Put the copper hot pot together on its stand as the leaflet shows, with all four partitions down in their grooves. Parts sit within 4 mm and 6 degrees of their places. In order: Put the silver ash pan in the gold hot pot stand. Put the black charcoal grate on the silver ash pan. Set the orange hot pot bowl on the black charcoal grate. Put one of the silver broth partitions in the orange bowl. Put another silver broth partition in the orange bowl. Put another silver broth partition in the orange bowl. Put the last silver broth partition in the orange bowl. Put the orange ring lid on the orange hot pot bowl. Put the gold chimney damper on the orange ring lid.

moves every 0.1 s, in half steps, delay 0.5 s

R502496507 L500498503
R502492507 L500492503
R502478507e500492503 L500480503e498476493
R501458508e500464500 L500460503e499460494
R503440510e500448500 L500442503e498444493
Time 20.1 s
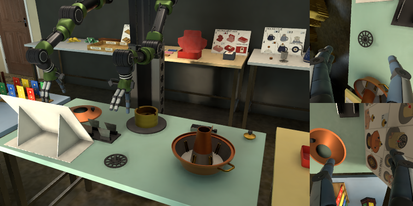C523 R366624574500600500464500407126t500425646i512574647m488574647e385529631 L458623526483588455532548582126t500575645i512426647m488426647e494573618

R503430510e500444500 L502434504e498438493
R505432514e500448503 L502432504e498436493
R506442519e500454503 L500436503e498436493
R506452519e502460504 L502444501e498436493
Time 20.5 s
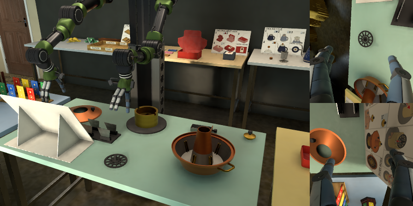C523 R366623574500600501464501407126t500425646i512574647m488574647e385528631 L458622527483588455532548582126t500575645i512426647m488426647e494573618

R507466518e502478507 L502460501e499444494
Re502496507 L500478503e498462496
Le498480496
hold
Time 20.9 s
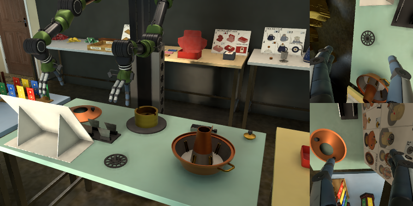C523 R365611573500600499464499407126t500425646i512574647m488574647e384517631 L458611527483588455532548582126t500575645i512426647m488426647e494564618

hold
R501494506
hold
L503498502t500497500i500503500m500503500
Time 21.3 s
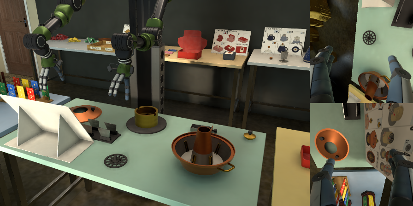C523 R366607575501600501464501407126t500425646i512574647m488574647e385511631 L458606526483588455532548582126t500575645i512426647m488426647e494555618

L529508494498486503500t500489500i500511500m500511500
L563522482496468505500t500488500i500512500m500512500
L606538474493444510500t500489500i500511500m500511500
L639550471492426511500t500489500i500511500m500511500
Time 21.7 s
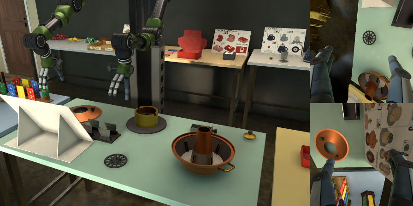C523 R366606574500600501464501407126t500425646i512574647m488574647e385512632 L458606527483588455532548582126t500575645i512426647m488426647e494555618

L664558477492414514500t500489500i500511500m500511500
L675560485494408515500t500489500i500511500m500511500
L680562499494404518500t500498500i500501500m500501500
L679564513496400519500t500490500i500508500m500508500
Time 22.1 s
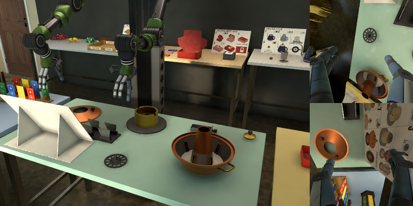C523 R366606574501600501464501407126t500425646i512574647m488574647e385512632 L464608525486587453523549584110t500564646i512437647m488437647e495556618

L677564529497398520500t500497500i500503500m500503500
L672564543499396522500t500490500i500508500m500508500
L667566556501394523500t500501500i500500499m500500499
L661568569502392524500i500499500m500499500
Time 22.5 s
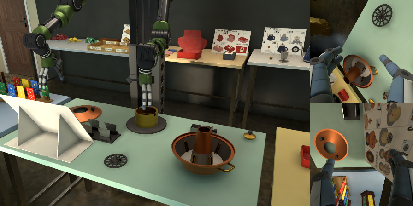C523 R366606574500600501464501407126t500425646i512574647m488574647e385512631 L490617520504585447478552582086t500552646i512449647m488449647e506560621

L652568580503390527500i500498500m500498500
L639566591503390530500
L626564598503390532500
L613562603505390534500
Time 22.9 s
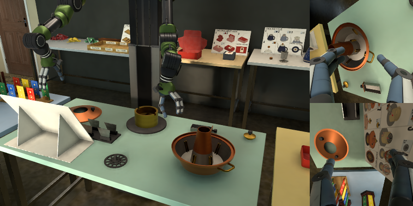C523 R366606574500600501464501407126t500425646i512574647m488574647e385512632 L523630526525586456426546549073t500545646i512455647m488455647e519566629

L599558605504392535500
L588556607505392536500
L573552606504394538500
L563548604503394540500
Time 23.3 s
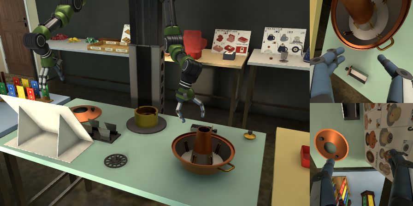C523 R366606574500600501464501407126t500425646i512574647m488574647e385512632 L545640538532591474406534502078t500548646i512453647m488453647e525569635

L549548591501404538500
L537548577499416534500
L522550554499440524500
L512548531499466514500
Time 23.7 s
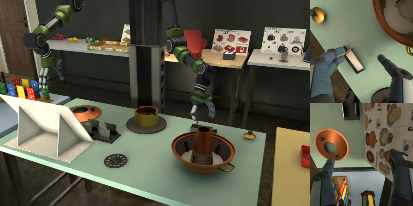C523 R366606574500600501464501407126t500425646i512574647m488574647e385512632 L561650556522597494418515446079t500548646i512453647m488453647e530573645

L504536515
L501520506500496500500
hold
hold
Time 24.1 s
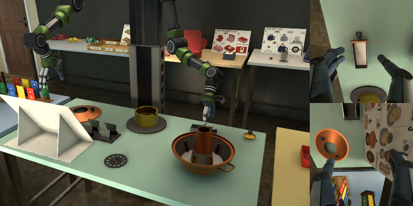C523 R366606574500600501464501407126t500425646i512574647m488574647e385512632 L569658570501600501455502410079t500548646i512453647m488453647e532576654

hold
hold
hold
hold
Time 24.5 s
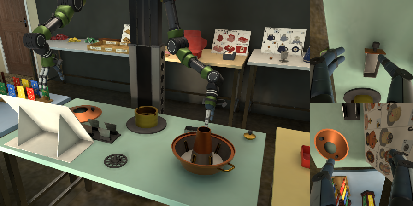C523 R366606574500600501464501407126t500425646i512574647m488574647e385512632 L570664573497600501465500406079t500548646i512453647m488453647e533576655

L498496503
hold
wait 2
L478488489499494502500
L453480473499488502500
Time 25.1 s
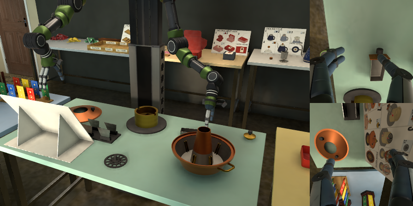C523 R366606574500600501464501407126t500425646i512574647m488574647e385512632 L570664573497600501465500406079t500548646i512453647m488453647e533576655

L423472453499480502500
L407476444500478500500
L423496453498482499500
L450518470498488499500
L478524489
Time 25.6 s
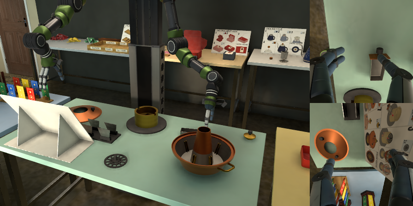C523 R366606574500600501464501407126t500425646i512574647m488574647e385512632 L568663572497600501466500406079t500548646i512453647m488453647e531576655

hold
hold
L500500503
hold
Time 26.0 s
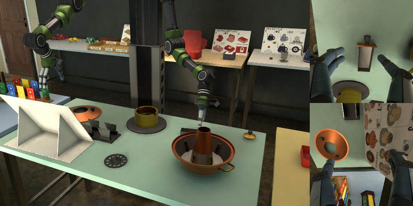C523 R366606574500600501464501407126t500425646i512574647m488574647e385512632 L555661563497600501477500403079t500548646i512453647m488453647e527576654

hold
L499510502t500496500i500505500m500505500
L499524502
L499538502
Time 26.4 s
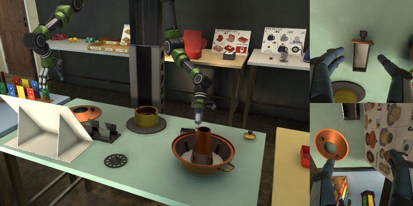C523 R366606574500600501464501407126t500425646i512574647m488574647e385512632 L554664562497600500478500402079t500548646i512453647m488453647e527576653

L499544502t500496500i500505500m500505500
L499542502t500496500i500505500m500505500
L499534502t500496500i500505500m500505500
L500522503t500496500i500505500m500505500
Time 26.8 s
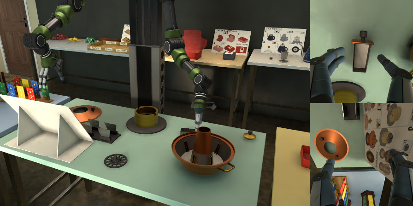C523 R366606574500600501464501407126t500425646i512574647m488574647e385512632 L554665562497600500478500402075t500547646i512454647m488454647e527576653

Lt500495500i500505500m500505500
Lt500495500i500505500m500505500
L498498503t500495500i500505500m500505500
Lt500495500i500505500m500505500
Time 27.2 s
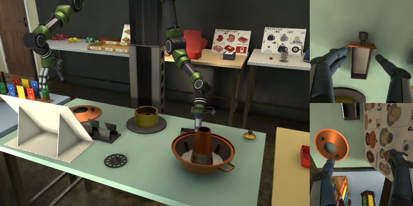C523 R366606574500600501464501407126t500425646i512574647m488574647e385512632 L554672562496600501478500402065t500542646i512460647m488460647e529575649

Lt500494500i500505500m500505500
Lt500494500i500505500m500505500
Lt500497499i500502499m500502499
Lt500493498i500506499m500506499
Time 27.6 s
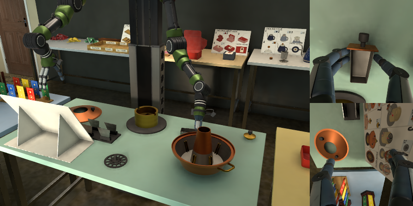C523 R366606574500600501464501407126t500425646i512574647m488574647e385512632 L554674562497600500478500402053t500537646i512466647m488466647e530574648

Lt500488497i500509498m500510498
Lt500486497i500511498m500511498
Lt500486497i500511498m500511498
L502488501500502500500
L502474501m500511498
L513458502498514493500
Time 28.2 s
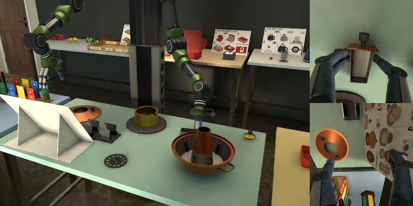C523 R366606574500600501464501407126t500425646i512574647m488574647e385512632 L554674562497600500478500402047t500533646i512469647m488469647e530574648

L532446507497530480500
L557442514497554463500
L573448526500574450500
L579456538501588441500
L572466551505596439500
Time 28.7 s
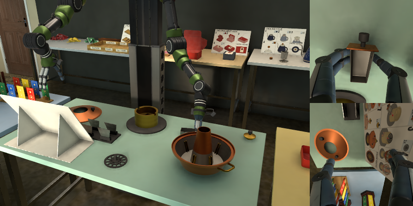C523 R366606574500600501464501407126t500425646i512574647m488574647e385512632 L554673562497600500478500403046t500532645i512469647m488469647e530574648

L556472562512600440500
L536478569517602443500
L514482572522604447500
L495486574524606451500
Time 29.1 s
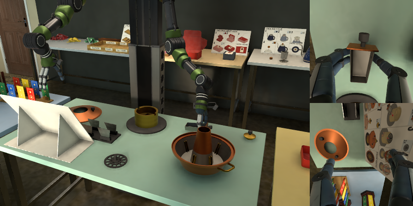C523 R366606574500600501464501407126t500425646i512574647m488574647e385512632 L562665564513599498455504411046t500532645i512469647m488469647e528576653

L475490574529606454500
L461494573531608458500
L447498572535608463500
L435500574537608467500
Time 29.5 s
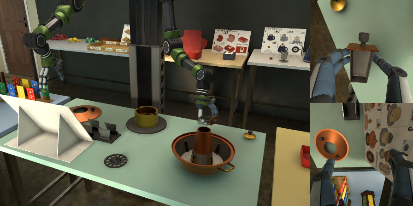C523 R366606574500600501464501407126t500425646i512574647m488574647e385512632 L573660572542590487420530448046t500532645i512469647m488469647e525578662

L425502574539608471500
L420504575539608474500
L416504577539608477500
L415506579541610478500
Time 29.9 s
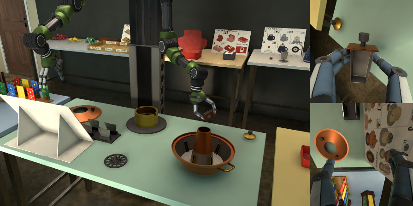C523 R366606574500600501464501407126t500425646i512574647m488574647e385512632 L571658584552580470417556506046t500532645i512469647m488469647e519580674

L415506579540610480500
L419506577540610480500
L423506577540610483500
L428506574539610484500
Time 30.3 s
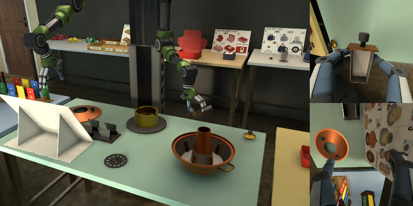C523 R366606574500600501464501407126t500425646i512574647m488574647e385512632 L557658597541580456456560567046t500532645i512469647m488469647e512579689

L434506573539610484500
L440506568536612485500
L446506562533612485500
L451506556531614485500
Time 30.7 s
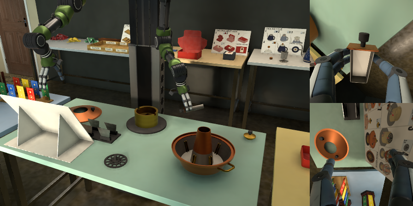C523 R366606574500600501464501407126t500425646i512574647m488574647e385512632 L544659607524586454506546589046t500532645i512469647m488469647e512577698

L456506550528614486500
L460508540526614485500
L463508533523614485500
L466508522520616487500
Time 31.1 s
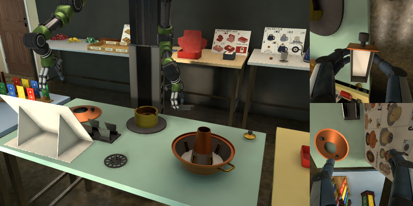C523 R366606574500600501464501407126t500425646i512574647m488574647e385512632 L532661619506593465563524574046t500532645i512469647m488469647e516575707

L466510512516614489500
L469512502510610490500
L472518497506592492500
L481524496502566494500
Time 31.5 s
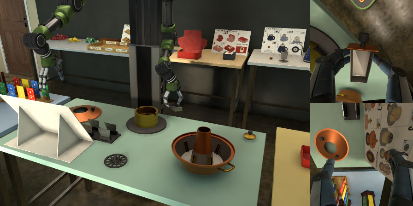C523 R366606574500600501464501407126t500425646i512574647m488574647e385512632 L524662628497598481597508522046t500532645i512469647m488469647e523572713

L488524496500538497500
L494516498
L497506500500506500500
hold
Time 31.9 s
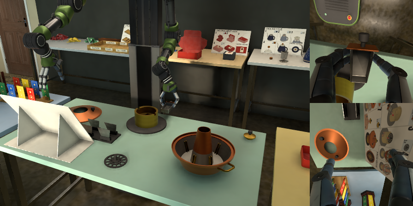C523 R366606574500600501464501407126t500425646i512574647m488574647e385512632 L518664630496600495588501453046t500532645i512469647m488469647e530571716

L500500503
hold
hold
L498502499
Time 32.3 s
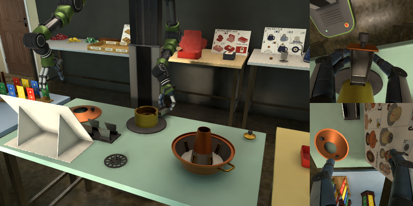C523 R366606574500600501464501407126t500425646i512574647m488574647e385512632 L516668630498600497575500434046t500532645i512469647m488469647e530571715

L497506498
L495510494
L493512492502498501500
L490512490
L485510487
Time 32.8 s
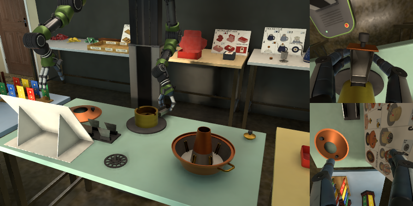C523 R366606574500600501464501407126t500425646i512574647m488574647e385512632 L516668630497600497575500433046t500532645i512469647m488469647e530571715

L483506483
L479502477
L478500476501500498500
L476498475
